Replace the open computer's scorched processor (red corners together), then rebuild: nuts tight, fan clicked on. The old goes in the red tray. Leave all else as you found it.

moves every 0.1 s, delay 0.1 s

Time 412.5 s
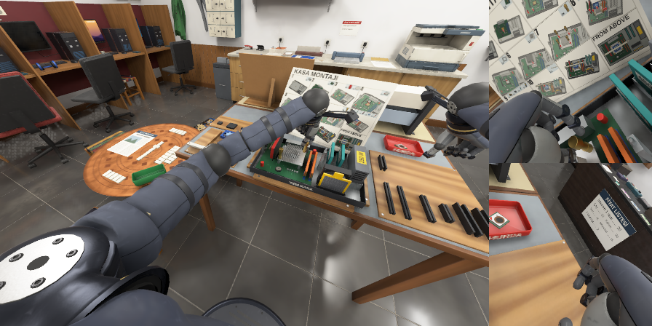C542 R654582345500600500599500515025t517519606i516575608m506544574r490540566l479539560e614540262 L561590376500600502458501409001t504464624i528442626m507455569r490458562l479459556e480572329

Lt512506500i488496500
Lt509501500i492501500
Lt504493498i497508498
Lt501486497i501514497
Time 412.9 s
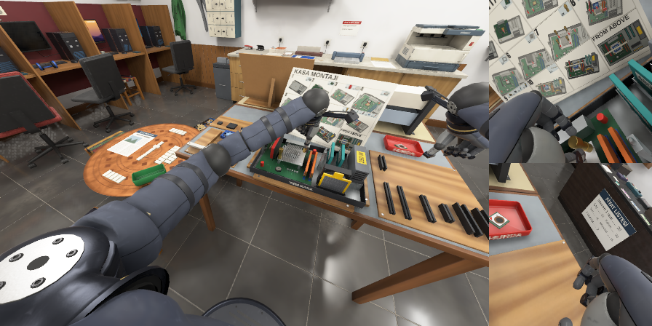C542 R654582345500600500599500515025t517519606i516575608m506544574r490540566l479539560e614540262 L561590376500600502458501409008t516470624i516438626m507455569r490458562l479459556e480572329

Lt500485496i502515496
Lt497487497
Li503514495
Lt497487496
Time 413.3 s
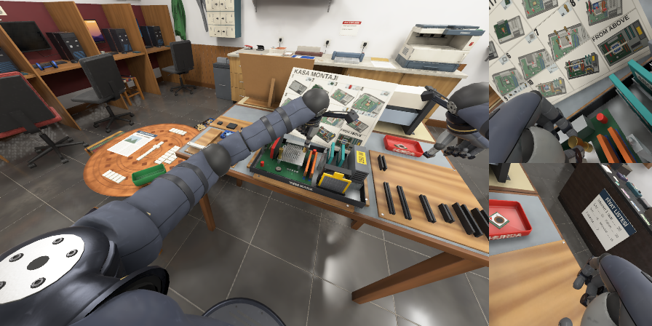C542 R654582345500600500599500515025t517519606i516575608m506544574r490540566l479539560e614540262 L561590376500600502458502409003t516466624i516441626m507455569r490458562l479459556e480572329

Lt498486496i504514495
Lt499485496i504514495
Lt499484496i503515495
hold
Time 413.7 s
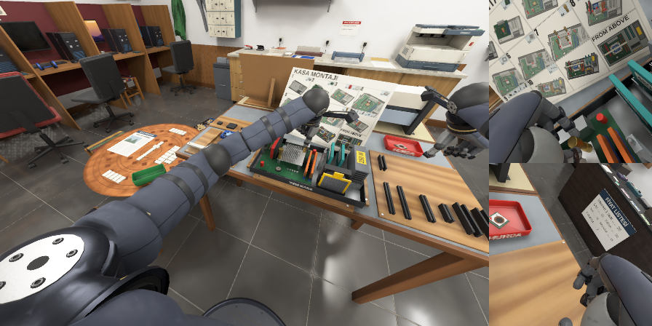C542 R654582345500600500599500515025t517519606i516575608m506544574r490540566l479539560e614540262 L561590376500600502458502409002t511465624i521442626m507455569r490458562l479459556e480572329

Lt502484497i500515496
Li499514495
Lt496499500i504500500
Lt494501500i504498500
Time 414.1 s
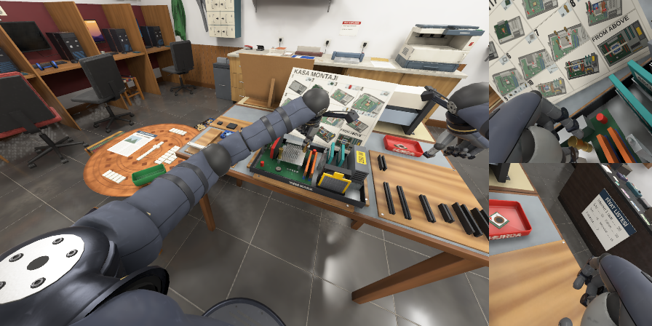C542 R654582345500600500599500515025t517519606i516575608m506544574r490540566l479539560e614540262 L561589376500600502458502409000t507463625i525445626m507455569r490458562l479459556e480572330

Lt496503500i503496500
Lt502505500i498495500
Lt509507500i492494500
Lt513507500i488495500
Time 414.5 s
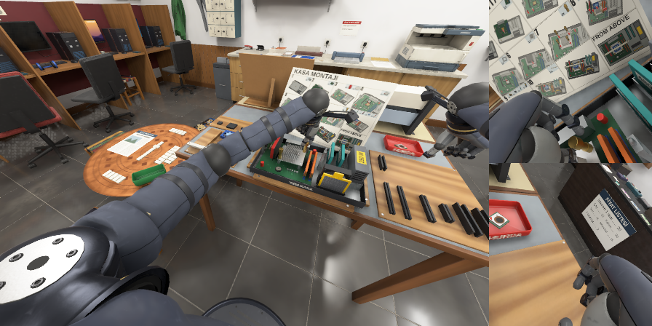C542 R654582345500600500599500515025t517519606i516575608m506544574r490540566l479539560e614540262 L561590376500600502458501409002t504465624i526440626m507455569r490458562l479459556e480572329

Lt511504500i491498500
Lt506496499i496505499
Lt502488497i500512497
Lt501485496i502515496
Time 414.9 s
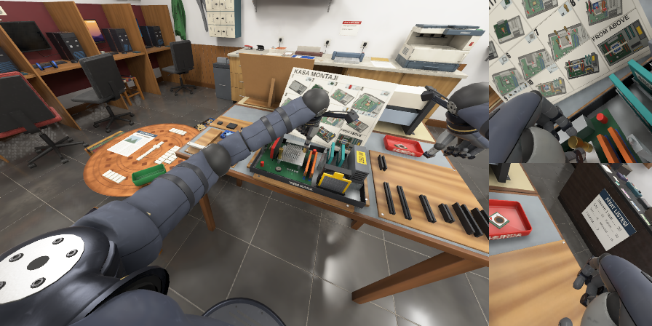C542 R654582345500600500599500515025t517519606i516575608m506544574r490540566l479539560e614540262 L561590376500600502458502409006t517468624i516439626m507455569r490458562l479459556e480572329

Lt497487497i502514496
hold
Lt498487496i503514495
Lt498486496
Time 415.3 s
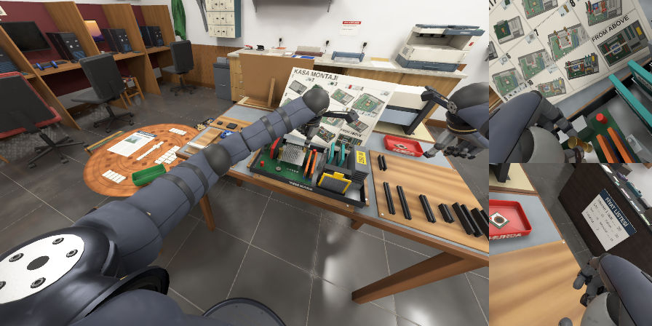C542 R654582345500600500599500515025t517519606i516575608m506544574r490540566l479539560e614540262 L562590376500600502458502409003t515466624i516441626m507455569r490458562l479459556e480572329

Lt498485496i503515495
Li503515495
Lt500484496
Lt501484496i502515495
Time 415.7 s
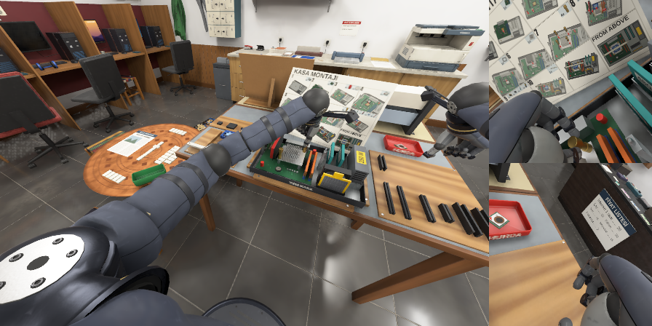C542 R654582345500600500599500515025t517519606i516575608m506544574r490540566l479539560e614540262 L561590376500600502458502409002t511465624i521442626m507455569r490458562l479459556e480572329

Li500515495
Lt496498500i503501500
Lt495500500i504498500
Lt495501500i503497500
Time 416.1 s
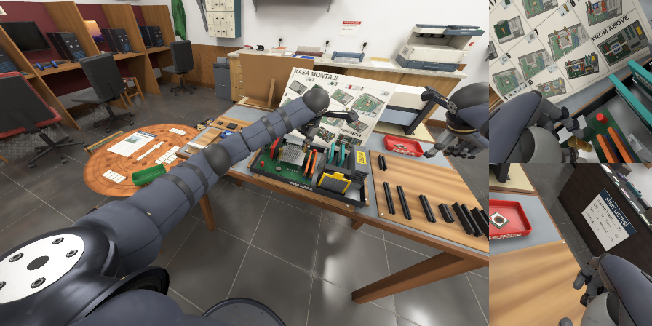C542 R654582345500600500599500515025t517519606i516575608m506544574r490540566l479539560e614540262 L561590376500600502458502409000t506464624i526445626m507455569r490458562l479459556e480572329

Lt499503500i500495500
Lt506506500i494494500
Lt511507500i489494500
Lt512506500i489496500
